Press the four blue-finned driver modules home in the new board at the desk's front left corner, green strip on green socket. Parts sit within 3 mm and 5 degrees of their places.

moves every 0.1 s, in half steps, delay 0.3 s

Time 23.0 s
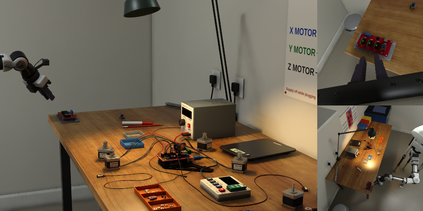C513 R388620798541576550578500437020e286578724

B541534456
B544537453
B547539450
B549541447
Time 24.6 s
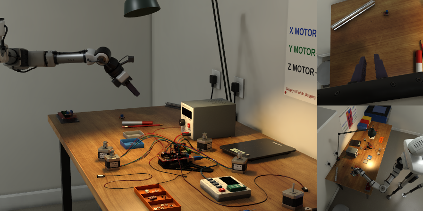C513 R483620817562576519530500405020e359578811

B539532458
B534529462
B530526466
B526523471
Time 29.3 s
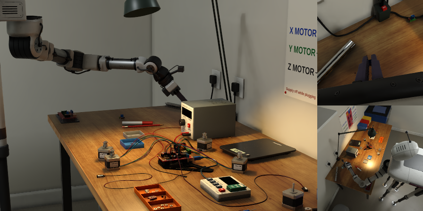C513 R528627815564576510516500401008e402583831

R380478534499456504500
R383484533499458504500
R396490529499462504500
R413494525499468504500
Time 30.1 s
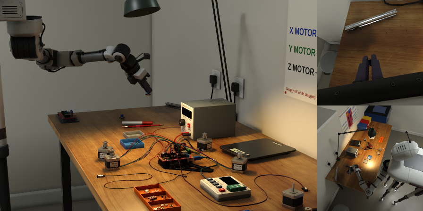C513 R486618827548578540564500423008e374583836

hold
hold
hold
B500498502
B499493505
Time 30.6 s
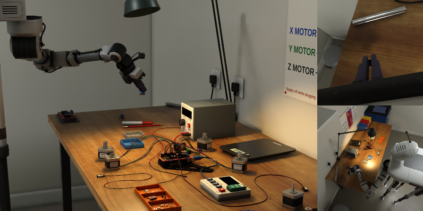C513 R483617828546578542568500426008e372583836

B498487510
B496482514
B496477519
B495473522
B494468526
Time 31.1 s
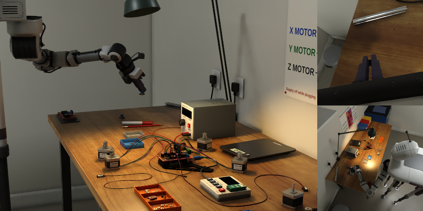C513 R482618828545578543569500428008e370583833

B493465528
R498500499 B493461531
B493459533
B493457535
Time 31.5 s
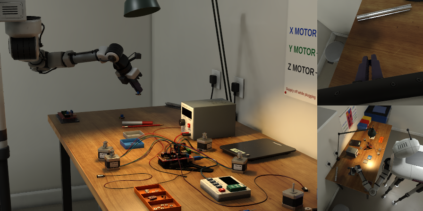C513 R477618827542578545574500432008e365583824

B493455537
B492454537
B492454537
B492454537
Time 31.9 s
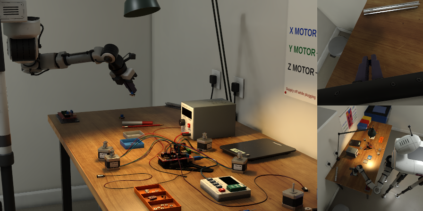C513 R470618824538578549580500440008e358583811

B493455537
B493457535
B493460533
B493462530
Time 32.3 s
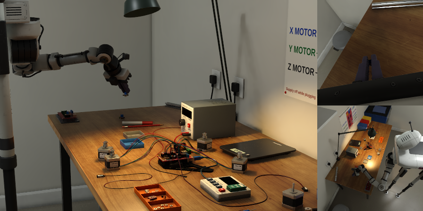C513 R462618821532578553586500448008e353583796

B494466528
B494470525
B495474521
B496478517
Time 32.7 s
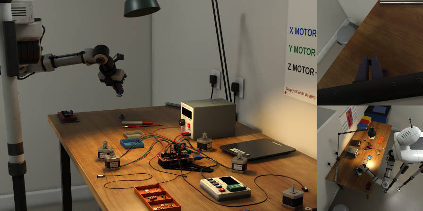C513 R456618818527578556590500456008e350583784

B497483513
B498489509
B499495505
hold
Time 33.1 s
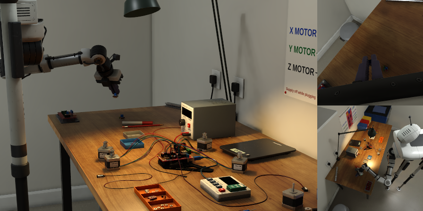C513 R453618816524578557592500462008e348583776

hold
hold
hold
R480502496500492500500
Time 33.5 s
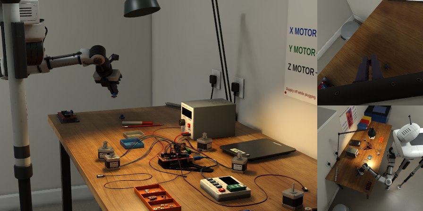C513 R452618815523578558593500463008e348583775

R455504492500484500500
R423506487500474500500
R400510483502466501500
R381514481502458501500
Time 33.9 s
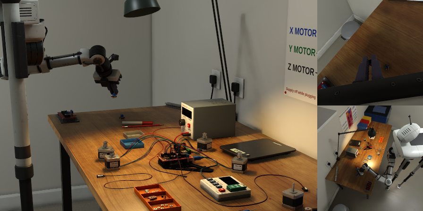C513 R449618815521578558594500466008e346584774

R370516479502452501500
R366518478502452501500
R370524476502452501500
R386530479502458501500
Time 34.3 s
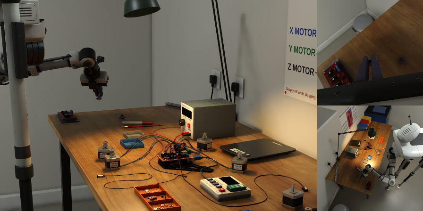C513 R428620812507578563600499490008e333587764

R407536484502464501500
R444540490502472501500
R475540495502478501500
R496526499
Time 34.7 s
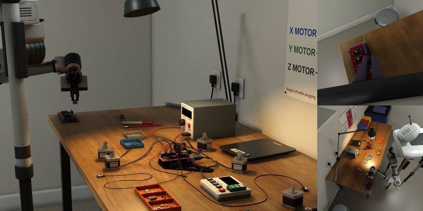C513 R403625808487577563598499521008e322590752

R500510500
hold
R500500500
hold
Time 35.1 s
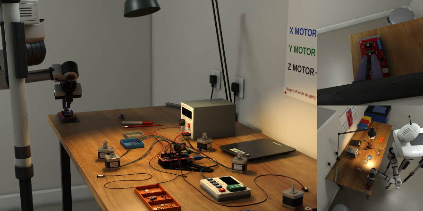C513 R398631807479576561594500533008e322593750

R499504502
R497504503
R499506502
R500508500
R500508500
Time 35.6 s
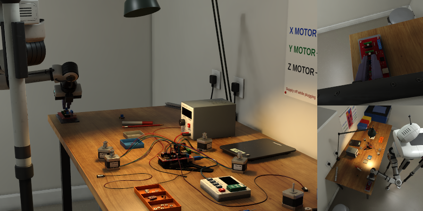C513 R398632807479576561594500533008e322593750

R499508502
R500508500
R500510500
Re504508498
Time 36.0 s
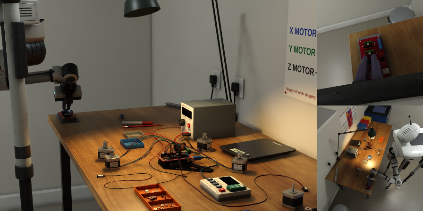C513 R398633807479576561595500533008e322593750

hold
hold
R500506500
R500512500
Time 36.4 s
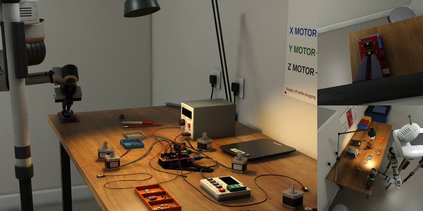C513 R398634807479576562594500533008e322594750

R500516500
R500518500499498502500
R500520500
hold
R499516502
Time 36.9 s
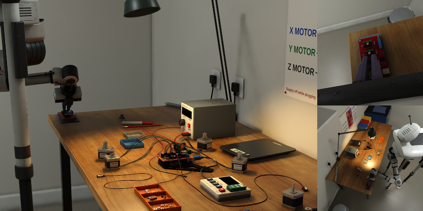C513 R398635807479575562594499533008e323594750

R499512502
R499506502
R500498500
R500496500
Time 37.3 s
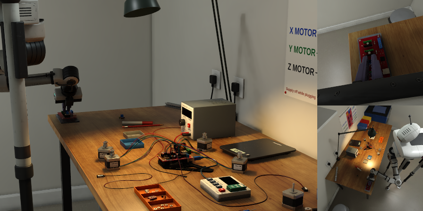C513 R398635807478575562594500534008e323594750

hold
hold
R499496502500500500512
hold
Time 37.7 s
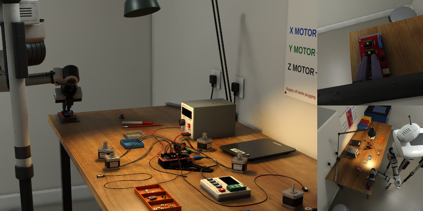C513 R398635807478576561594500534008e323594750

hold
hold
R501502498
hold
hold
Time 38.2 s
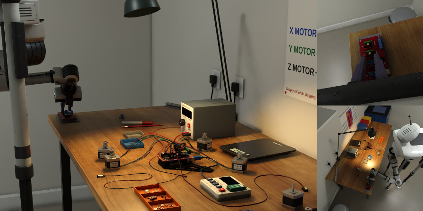C513 R398634807478576561594500534020e323594750

hold
R500480500500502500500
R506458499500504500500
R524438496500514500500e503484515
R550434492498526499500
R587444488498536499500
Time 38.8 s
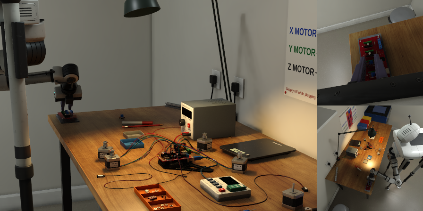C513 R398630807479576562595500532020e323593751

R618464485500542500500
R634484481500544500500
R639494479500544500500
R639498479500544500500
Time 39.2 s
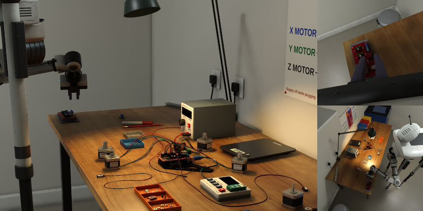C513 R414619805493576564600500510020e329589760

R640500477501544498500
R639500479501544498500
R639500479501544498500
R639500479501544498500
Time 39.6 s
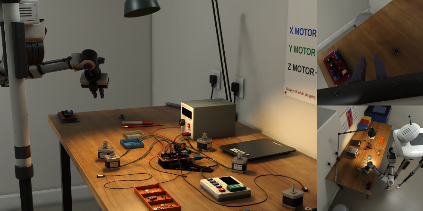C513 R443619800513576563598501479020e346587772

R640500477501544498500
R639498479503544497500e586496524
R637498477503544497500
R637500477503544497500
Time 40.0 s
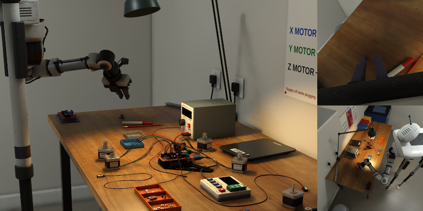C513 R471619795532576557587501451020e364585780

R637500477503544497500
R637500477502544494500
R637498477502544494500
R639498479502544494500
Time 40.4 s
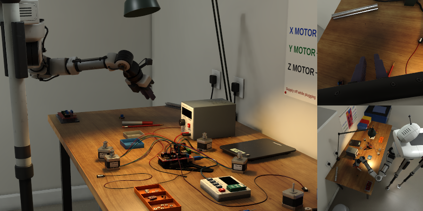C513 R499619790548575546568501427020e383583784

R637500480501544496500
R633510479501544496500
R627520480502542494500
R609534483502538494500
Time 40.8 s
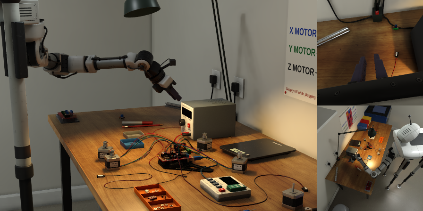C513 R527619784562573529542500409020e402580783

R586546490501532496500
R555548496500524497500
R533542498500518497500
R512526502
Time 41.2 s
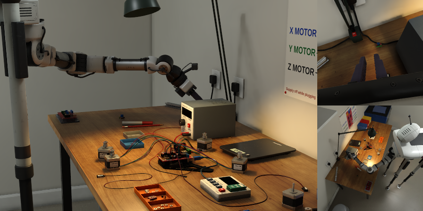C513 R550625780569571512516500401020e419580778

R502512501
hold
hold
hold
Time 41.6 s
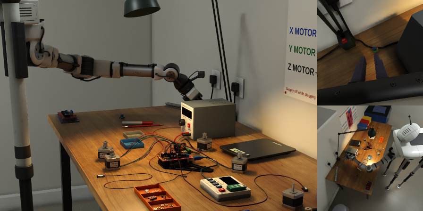C513 R554631780570571506508500400020e422583776

hold
hold
R499500502
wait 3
R521508496500502500514
R540516492
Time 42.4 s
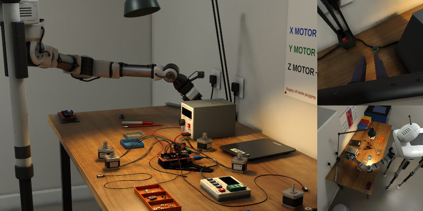C513 R554631780571571506509500400020e422583776

R553520486
R550520489
R540522492
R528528494
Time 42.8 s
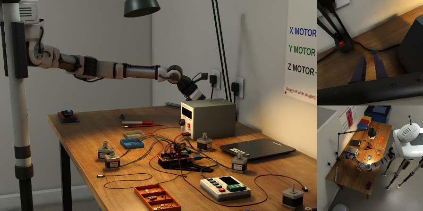C513 R560634778570571505507500400024e429583773

R515526497
R506520499
hold
R499504502
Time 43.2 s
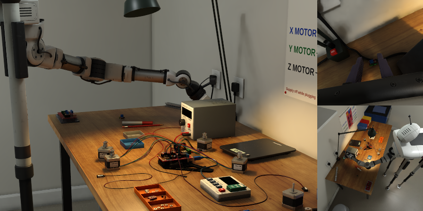C513 R567639777570571505507500400034e436585768

hold
hold
R500500500500500500466
hold
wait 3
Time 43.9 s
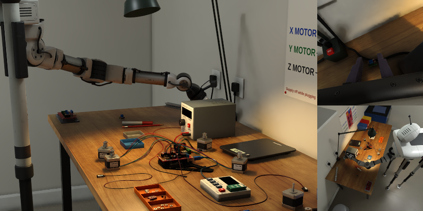C513 R567640777571571505508500400034e436585767

hold
hold
hold
hold
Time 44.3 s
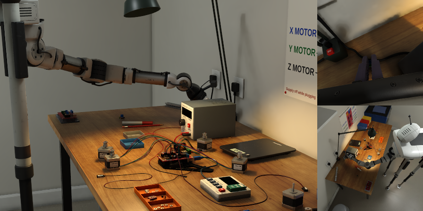C513 R567640777571571505508500400008e436585767

hold
R497482500
R493462499
R470444499500502500500e463474532
R441442496
R409448498500504503500
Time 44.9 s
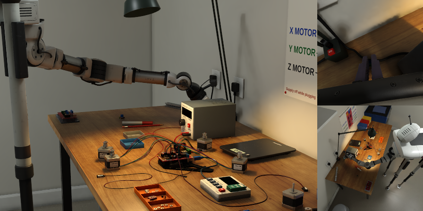C513 R566636777571571506508500400008e435584769

R389458494499504504500
R379468494499504504500
R376476494499504504500
R377484493499504504500e385490527
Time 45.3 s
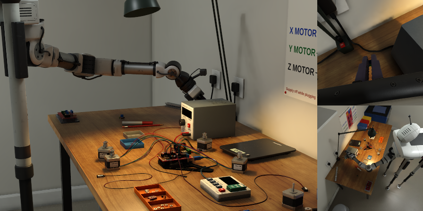C513 R550626777570571505506501400008e418581779

R380488492499504504500e390490518
R393492493499502504500
R409496495499502504500
R433498497499502504500
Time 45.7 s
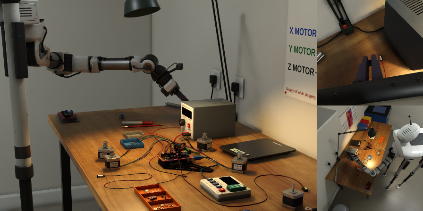C513 R525621776569573503504501400008e395579785

R452498499
R474500497499502502500
hold
hold
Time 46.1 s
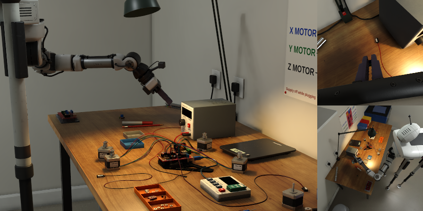C513 R510620775567574502503500400008e381579785

hold
hold
B500501500
B500503499
B500505498
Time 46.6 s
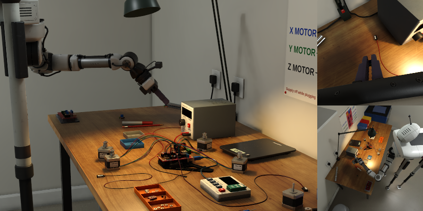C513 R509621775567574502502500400008e380579785

B500507497
B500509496
B500511495
B500513494
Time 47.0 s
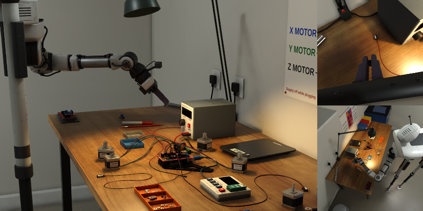C513 R509621775567574501502500400008e379579786

B500515494
B500517493
B500519492
B500521491
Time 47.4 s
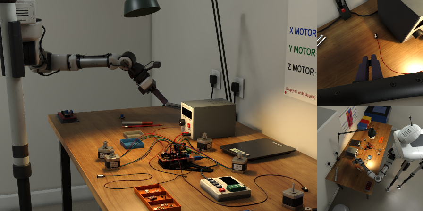C513 R507621776567574500500500400008e377579789

B500522491
B500524490
B499526489
B499528488
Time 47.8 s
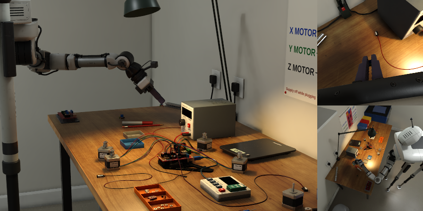C513 R504621778567574499498500400008e375579794

B500530488
B500531487
B500533486
B500534485
